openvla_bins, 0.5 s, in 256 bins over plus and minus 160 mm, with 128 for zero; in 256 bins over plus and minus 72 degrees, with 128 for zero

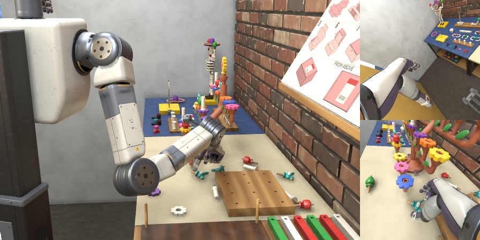R 76 160 1433, -35 82 46, 54 -22 81, 41, tips 15 8 124, 15 85 125, 7 44 74, -10 40 66, -21 39 60. L -565 -448 1621, 1 96 28, -27 27 -93, 96, tips 15 12 123, 21 -106 124, 4 -106 125, -13 -107 122, -28 -104 102. Base. Camera 601, -1 -96 -28

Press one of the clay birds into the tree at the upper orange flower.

124 147 137 126 127 129 18 128 139 127 129 116 126 128 128 128 128 127 127 128 128 128 128 128 128 128 128 128 255 128 128 128 128 128 128 128 128 128 128 128 128 128 128 128 128 128 128
